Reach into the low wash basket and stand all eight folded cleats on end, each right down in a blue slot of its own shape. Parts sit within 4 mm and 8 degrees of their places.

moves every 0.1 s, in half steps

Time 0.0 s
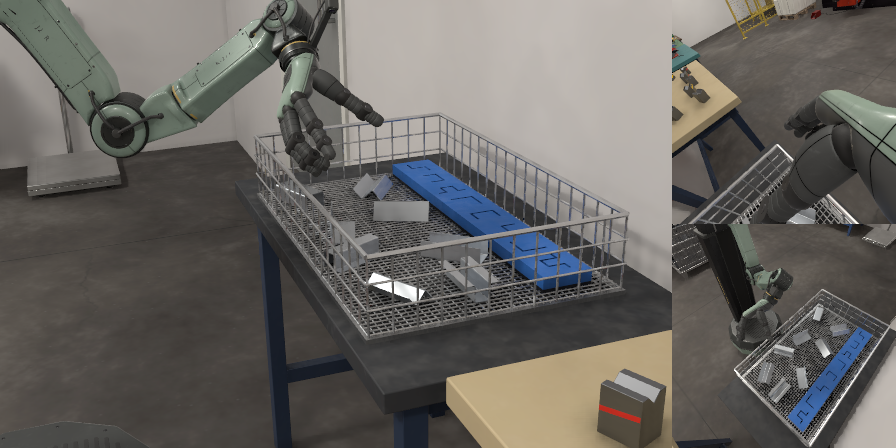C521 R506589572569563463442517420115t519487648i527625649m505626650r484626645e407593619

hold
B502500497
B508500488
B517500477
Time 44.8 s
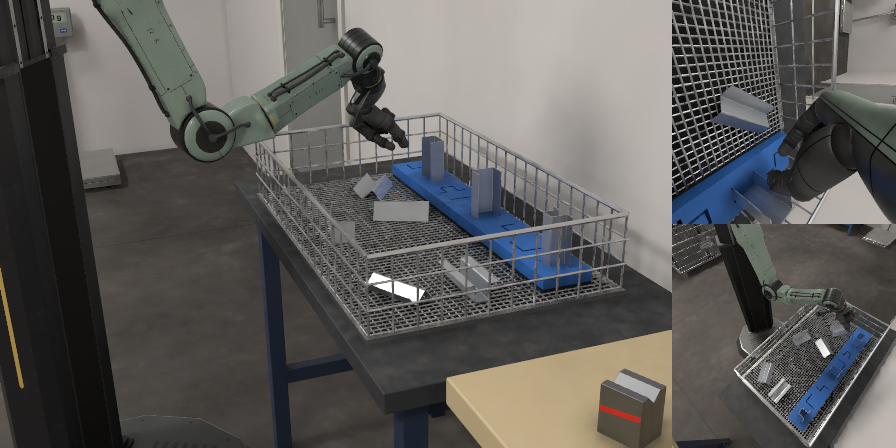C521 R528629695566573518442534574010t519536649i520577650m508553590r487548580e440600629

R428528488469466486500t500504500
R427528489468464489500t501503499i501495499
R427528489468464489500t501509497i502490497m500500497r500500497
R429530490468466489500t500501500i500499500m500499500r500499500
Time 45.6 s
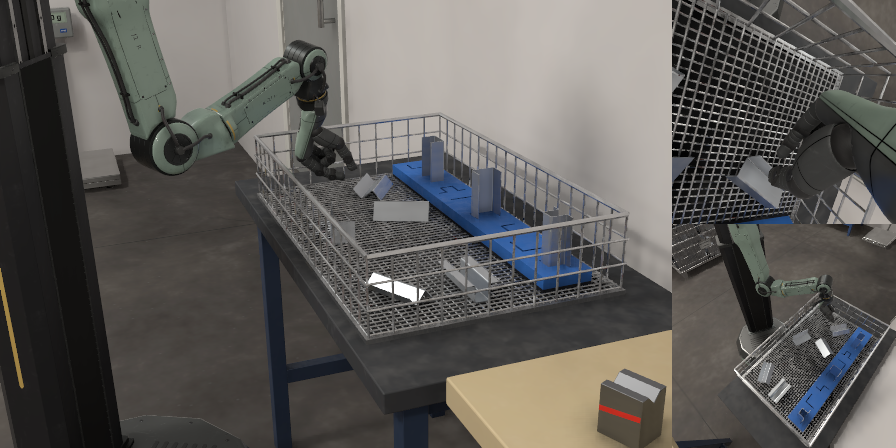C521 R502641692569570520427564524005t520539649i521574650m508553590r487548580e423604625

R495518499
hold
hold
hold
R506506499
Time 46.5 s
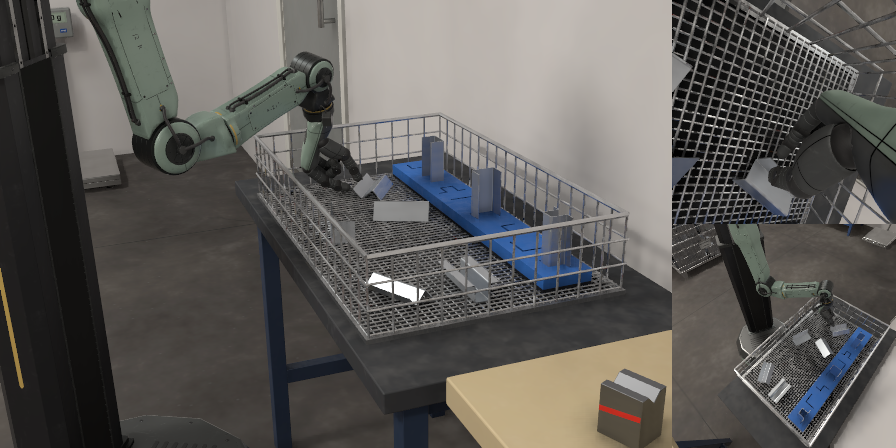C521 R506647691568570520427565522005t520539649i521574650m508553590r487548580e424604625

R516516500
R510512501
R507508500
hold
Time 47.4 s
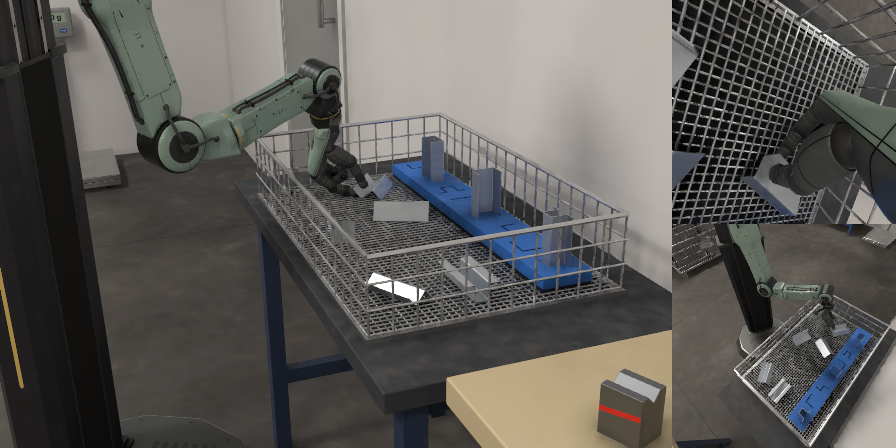C521 R509650692568570520427564523000t520543649i522570650m508553590r487548580e426604626

Rt500505500i501495500
Rt500505500i500495500
Rt500505500i500495500
R500496500t500501500i500497500
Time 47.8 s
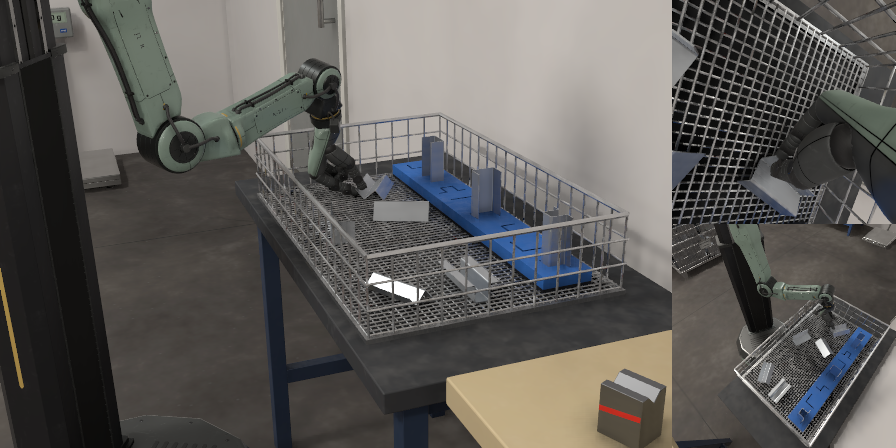C521 R509650691568570520427565523000t520547649i522566651m508553590r487548580e426604626

R501492502t500503498i501496498m500500497r500500498
R503484505502500503500m500499496r500500496
R503476510502502508500t500507498i501494498
R506470515506504515500m500500496r500500496
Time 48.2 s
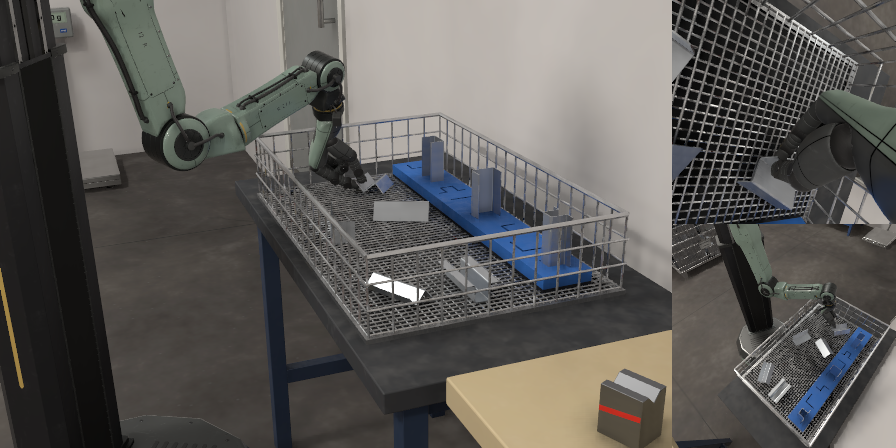C521 R509646693565573521425561524000t519548648i522565650m508552586r487548576e428603628

R509470520510504524500r500501497
R511472523512504528500t501505499m500501497
R513476522513504530500
R512478521514504531500
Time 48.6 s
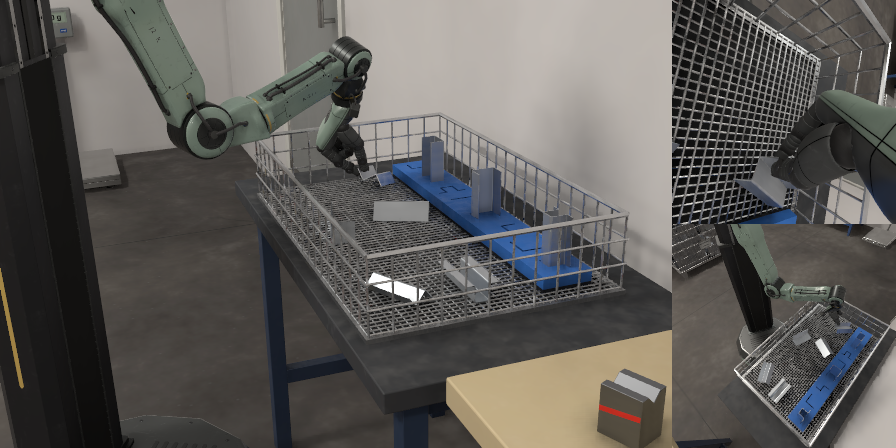C521 R511641698549583526414541532000t519548649i522565650m508553583r487549574e438599632

R512478521514506531500
R512478521513506530500
R512478521513504530500
R511480519514504531500
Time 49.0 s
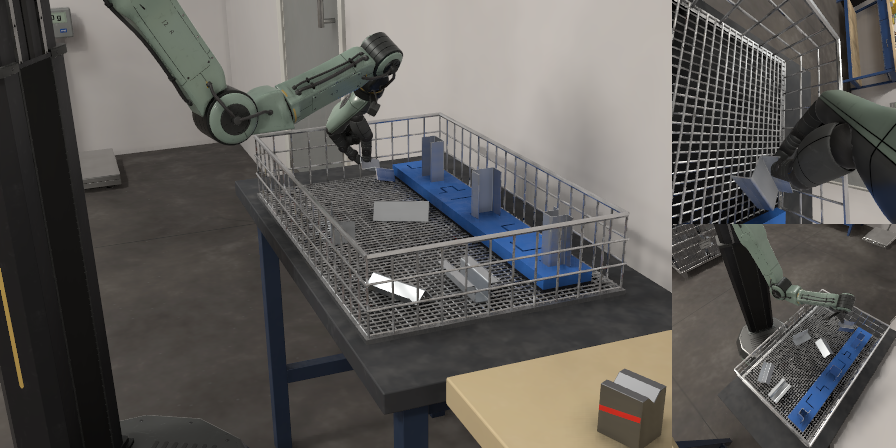C521 R513636703530589533409516538000t519547649i522565650m508553583r487549574e450594636

R511480519514504531500
R511478519514504531500
R511478519513506530500
R510476517512506528500
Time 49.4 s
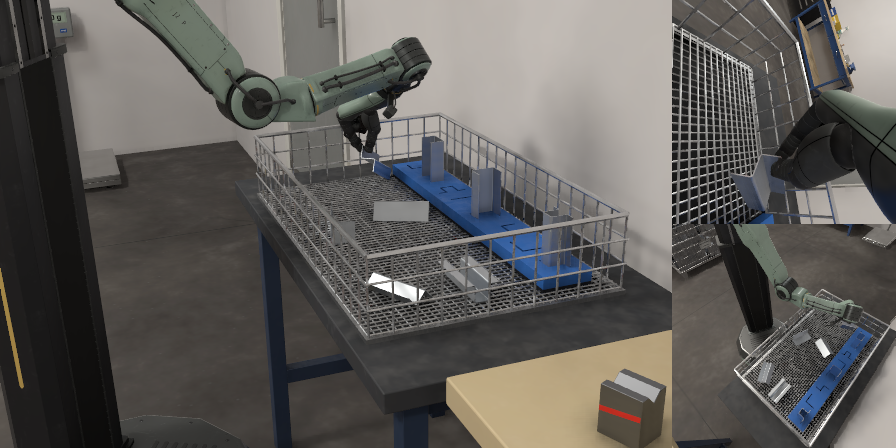C521 R514632708510591541410490543000t519547649i522565650m508553583r487549574e460588638

R509472516511504526500
R507474512509502520500
R504478507507502512500
R501484502
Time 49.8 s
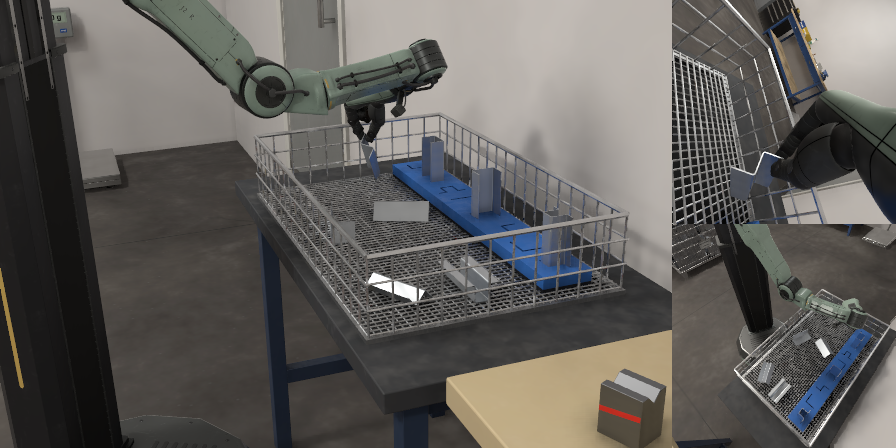C521 R515626710499588547413476543000t519547649i522565650m508553583r487549574e467583639

hold
hold
hold
hold
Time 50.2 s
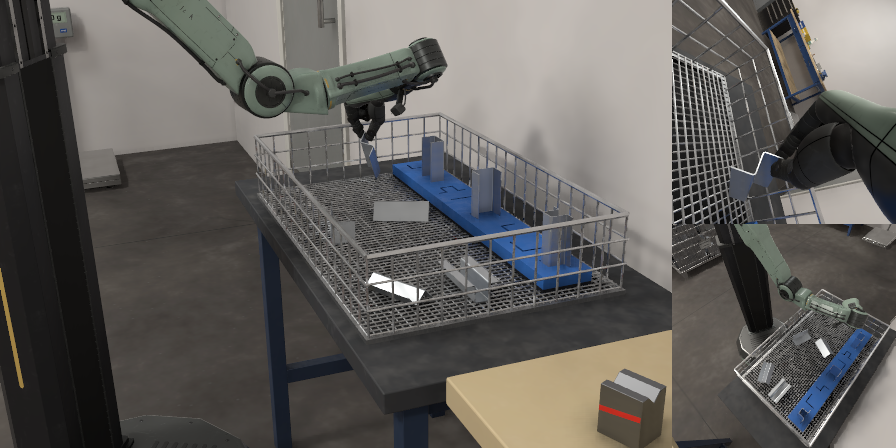C521 R515626710499588547413476543000t519547649i522565650m508553583r487549574e467583639

R503492501498504501500t502511497i502491498
R504484502497510502500t502517494i502485495m500500498r500501498
R508482502496520500500t503520493i503481493m500500496r500501497
R510482501491528501500r500501497
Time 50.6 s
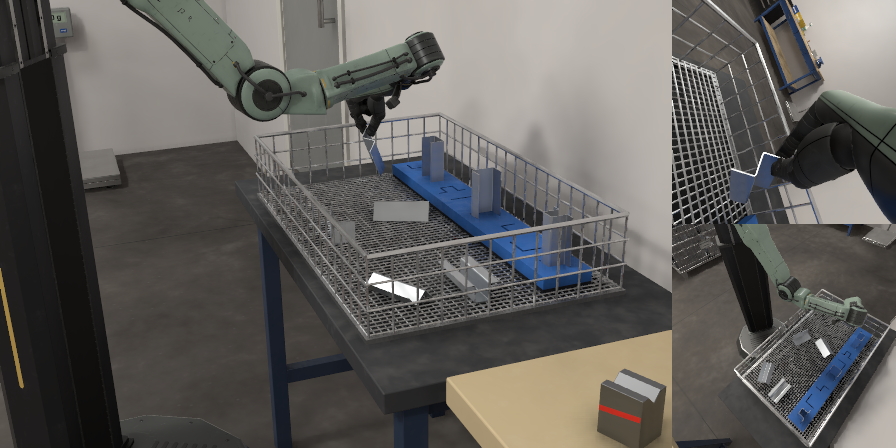C521 R517623711503590543419477554000t519548649i522564651m508553580r486550571e465584638

R515480503489534502500t503520493m500500497r500501497
R516482504489540504500m500501497r500501497
R519484505489542504500
R519484505489544504500
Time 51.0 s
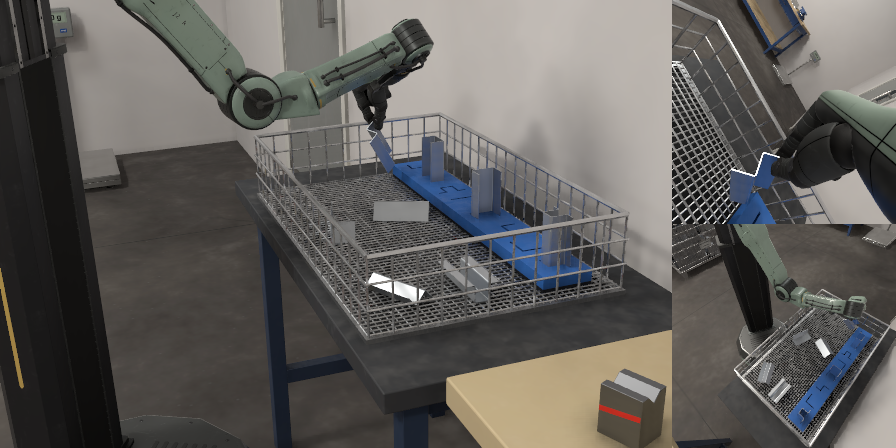C521 R521619711512594532440481578000t519548649i522564651m508554576r486551568e461588637

R521484504490544506500
R521486504490544506500
R521488504491544508500
R521488504491542508500
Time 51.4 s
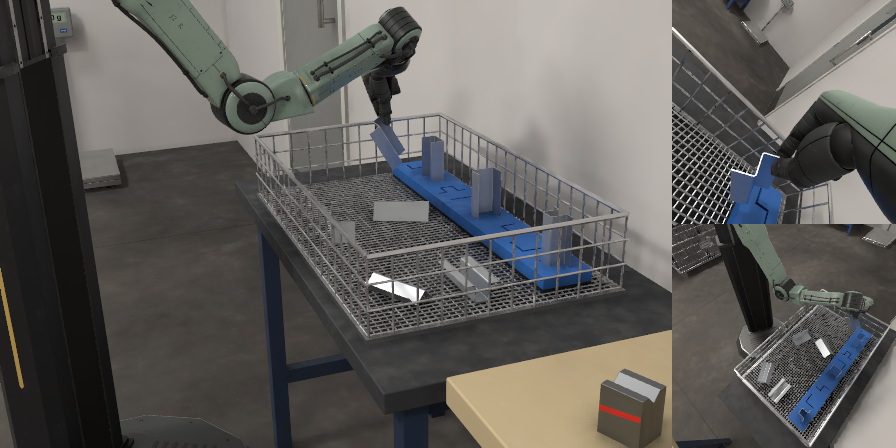C521 R526617711515597519471486595000t519548649i522564651m508554576r486551568e458590637

R522490506492542509500
R522490506492544509500
R523490503493544511500
R523492503494544510500
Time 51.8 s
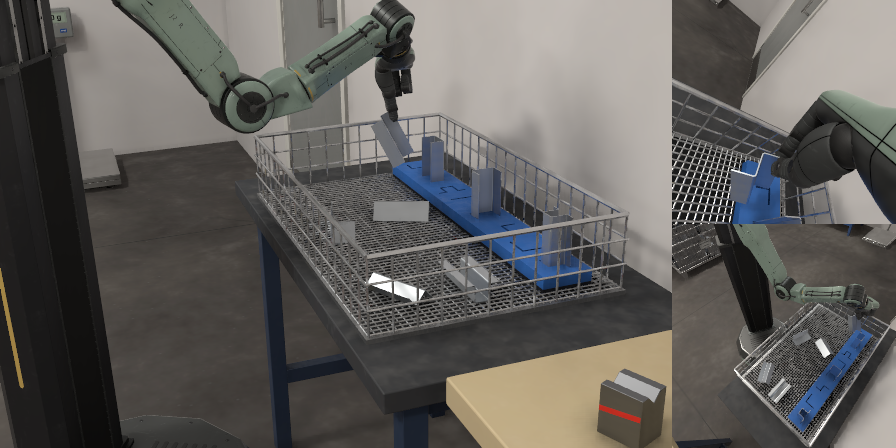C521 R531615712510599509506491599000t519548649i522564651m508554576r486551568e457590638

R524492505495544512500
R523494503495544512500
R524496502497542511500
R524496502500542512500
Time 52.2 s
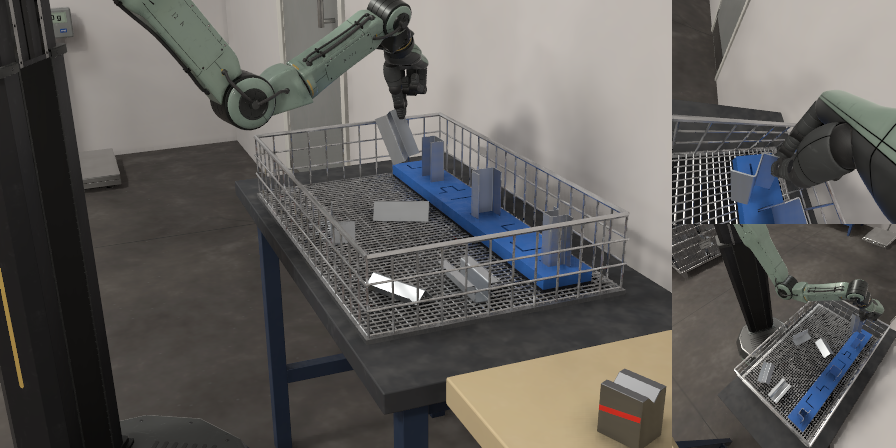C521 R536614712502600504539495592000t519548649i522564651m508554576r486551568e458589640

R524496502500544512500
R522498501500544512500
R522500501503544512500
R523500500503544512500
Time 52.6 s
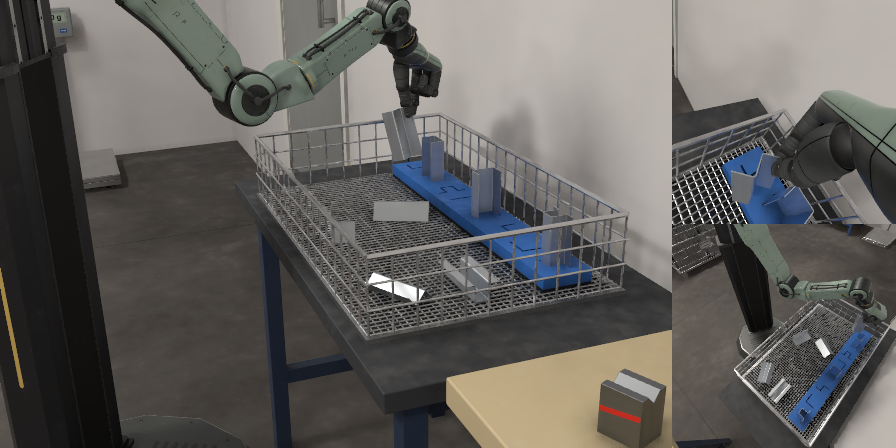C521 R541614713493600506568500573000t519548649i522564651m508554576r486551568e459587642

R525500499503544512500
R523502500504542511500
R521504500506542510500
R522504499508544509500
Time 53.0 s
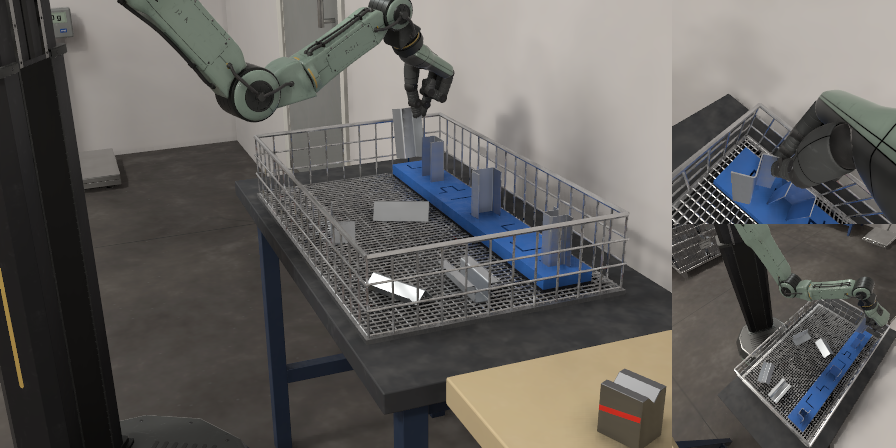C521 R546615713487598514588505546000t519548649i522564651m508554576r486551568e460586644

R521506500508542509500
R519512501508538509500
R518518499507534508500
R513522499506528503500
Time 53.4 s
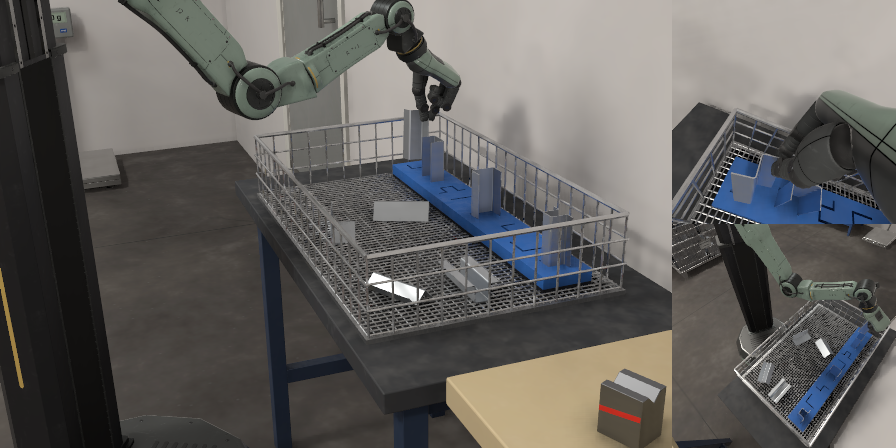C521 R551618713486596523598509520000t519548649i522564651m508554576r486551568e460585645

R506526499503516501500
R502526499
R502516499500500500500
hold
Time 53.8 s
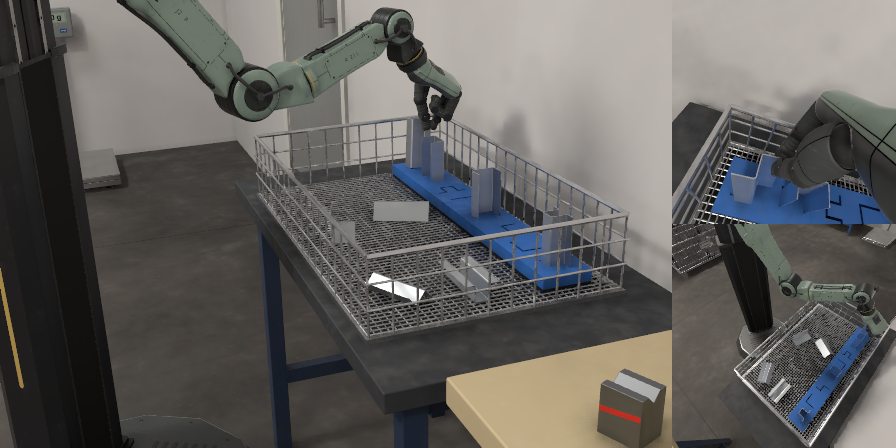C521 R551623713486596525598510516000t519548649i522564651m508554576r486551568e459586645

R499498498
Rt504520493m500500499r500500499
hold
R499498498503500498500
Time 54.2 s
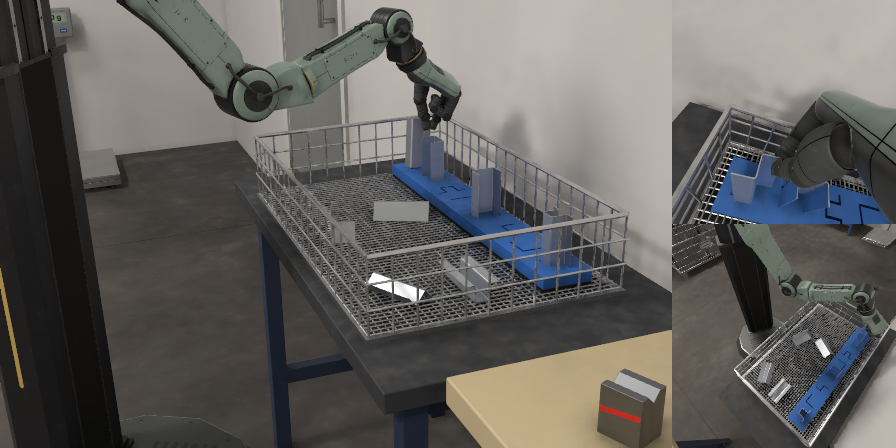C521 R551622713487596525598509516000t519549649i522564651m508554575r486551567e459586645

R499498498510502497500
R498498497513502495500
R497498495513502495500
R497498495511500496500
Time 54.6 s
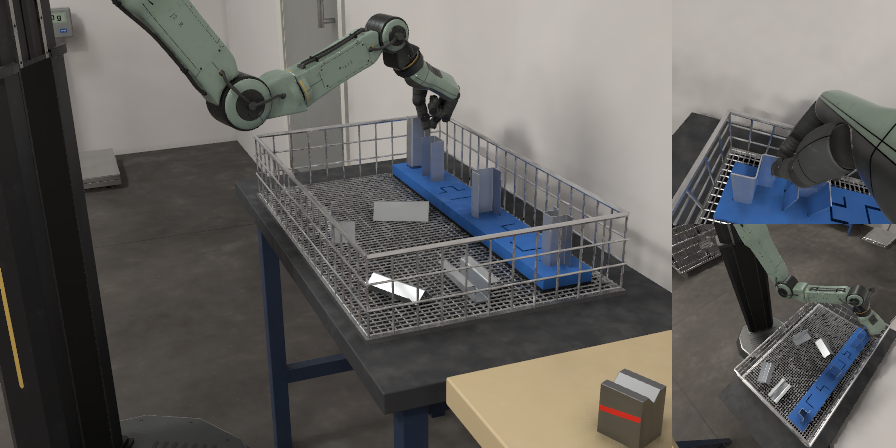C521 R551622713491594534599504515000t519549649i522564651m508554575r486551567e456589642

R496498498508500498500
hold
R500500500502500499500
hold
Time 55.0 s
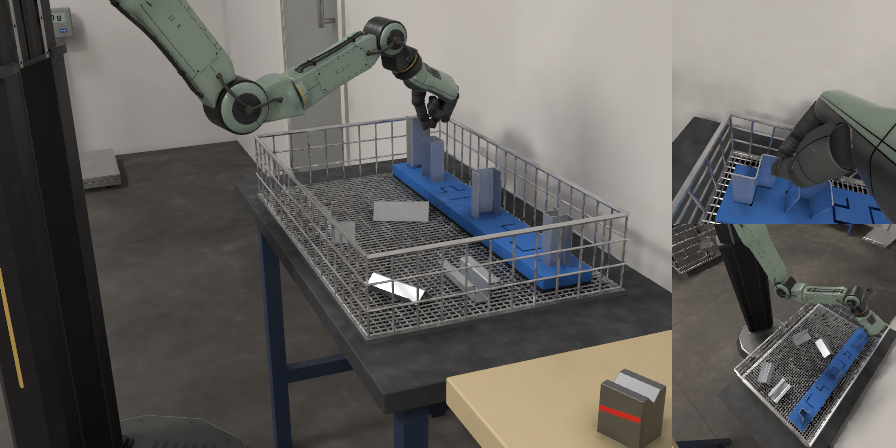C521 R551622713492593536599502515000t519549649i522564651m508554575r486551567e454591640

hold
hold
R500502500
R500506500
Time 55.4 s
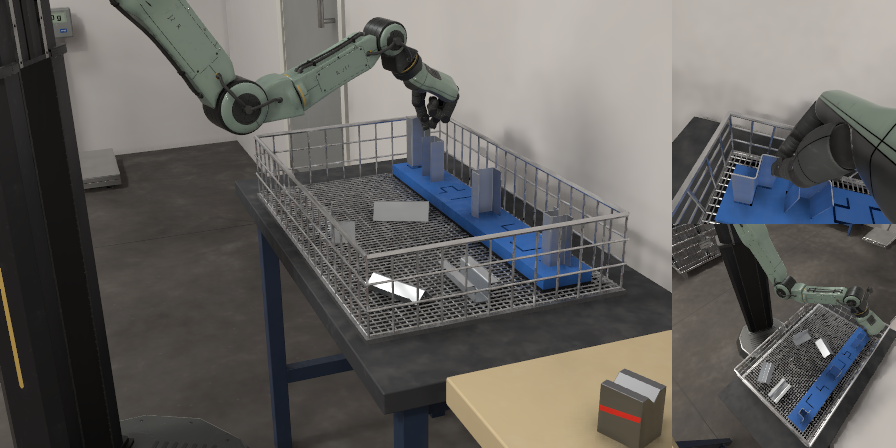C521 R551622713492593536599502515000t519549649i522564651m508554575r486551567e454591640

R500508500t505520492
R500510500
R500510500
R500508500502502499500
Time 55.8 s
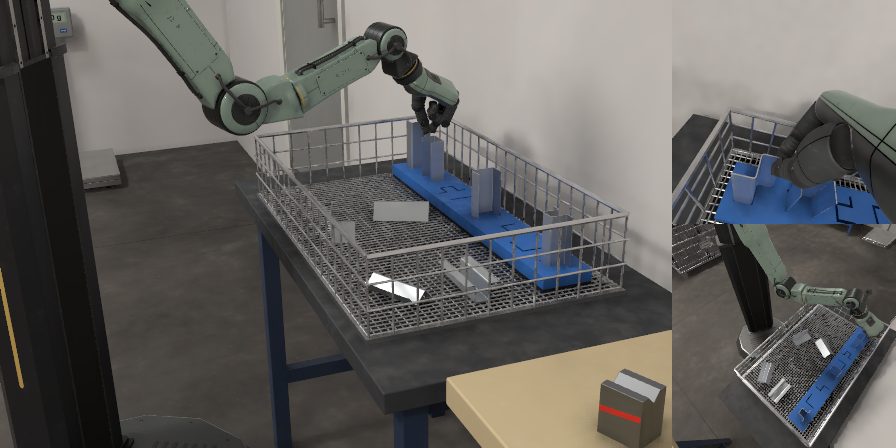C521 R551625713492593536599502515000t520549649i522564651m508554575r486551567e454591640

R500508500
R500508500
R500508500
R499510498
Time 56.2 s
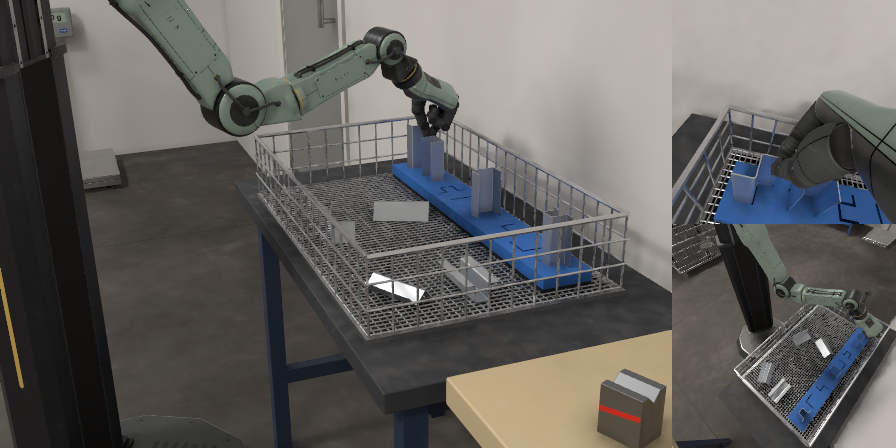C521 R551627713493593537599502515000t520549649i522564651m508554575r486551567e453591640

R499510498
R500510500
R500510500501500502500
R499508498
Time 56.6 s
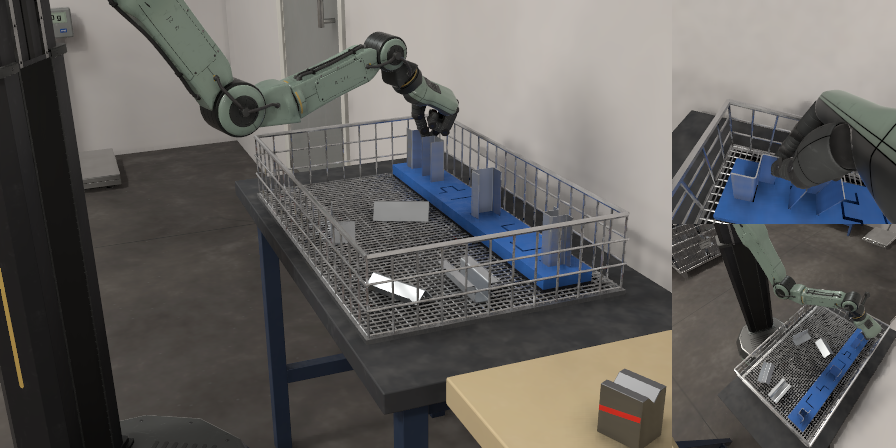C521 R551629713492593537599503515000t520549649i522564651m508554575r486551567e453592639

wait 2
R500502500
hold
Rt504515495i502486495
Rt501505499i501495499
R500500500t500499500i500501500
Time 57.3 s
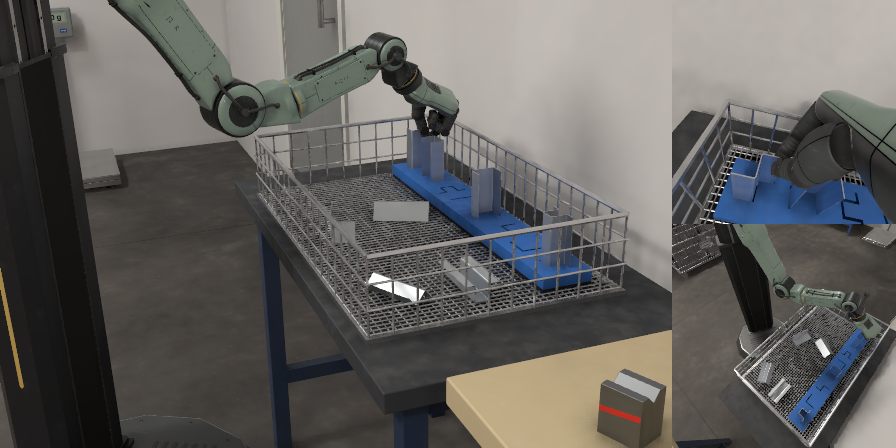C521 R551629713492593537599502515000t520548649i522564651m508554575r486551567e453592639

hold
R500500500i500501500
R500498500t500501499i499504500
R500496500t500499499i498510501
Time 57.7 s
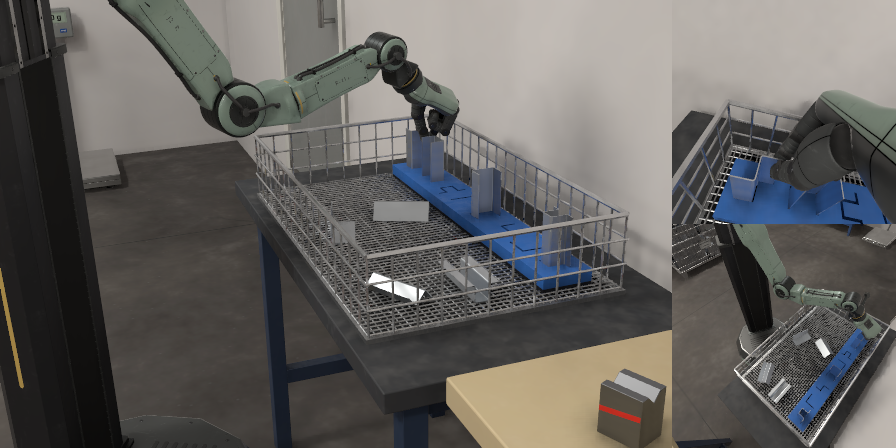C521 R551629713492593537599503515000t519545649i522563651m508554575r486551567e453592639

R500492500t501495499i498514500m500499504r500499504
R500486500t501491499i498519499m500498508r500499506
R500478500t500493500i499511499r500499506
R500472500t500497500i500501499m500500503r500499507
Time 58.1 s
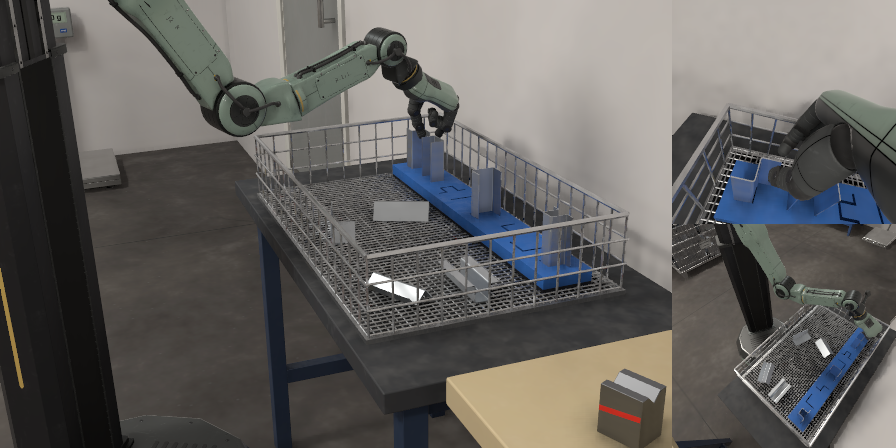C521 R551626713492593537599503515009t520538648i520580650m508552582r487550573e453591640

R500470500m500500503r500499506
R500472500i501495499r500499505
R501482502
Ri500499500m500500503r500499501
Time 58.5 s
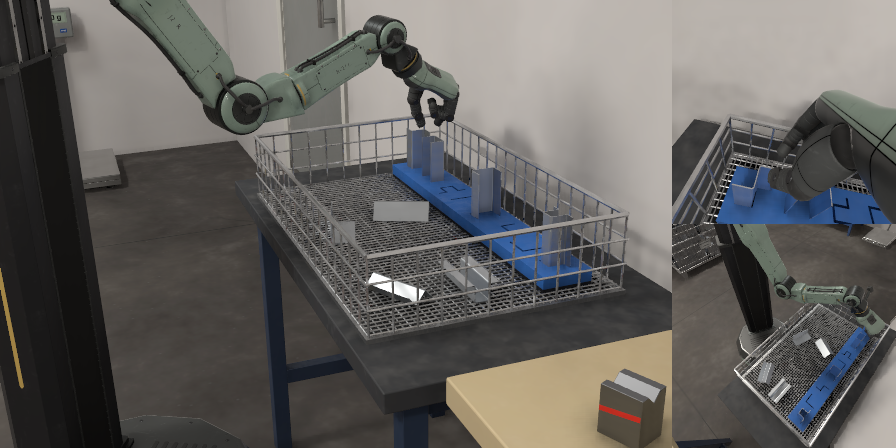C521 R551621713492593537599502515007t520537648i521575650m508552585r487549579e454591640

R500500500
Rm500500503
R499498498m500501503
R493488492497500499500
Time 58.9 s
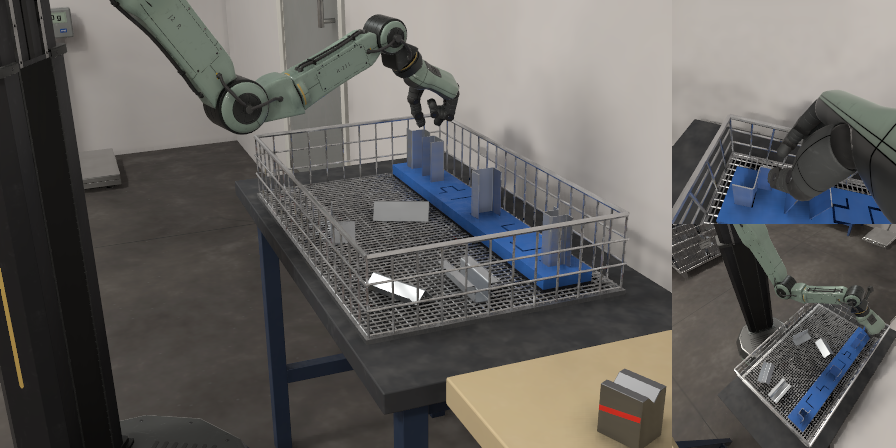C521 R551621713492593537599503515007t520537648i521575650m508552589r487548579e454591640

R483480482493500500500
R463482464483500498500
R445490444474500499500
R433498432469500499500
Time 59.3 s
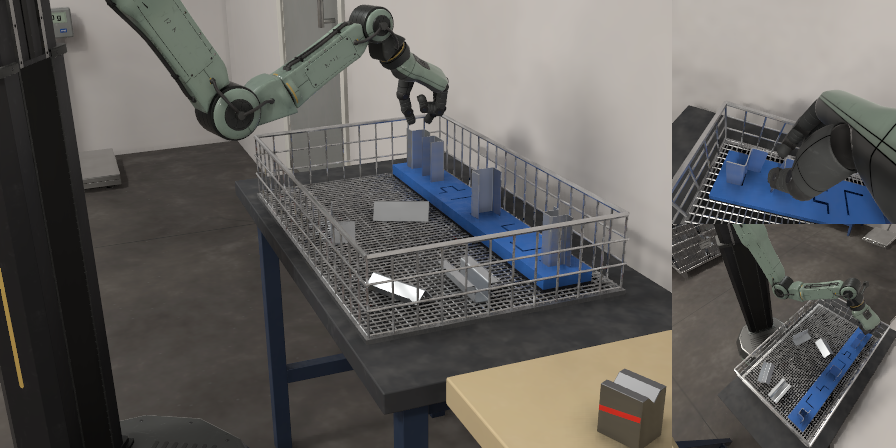C521 R543617704493596526599503514007t520537648i521575650m508553590r487548579e449594638

R430504427468500500500
R429512426468502500500
R427518427467504498500
R427522427467504498500
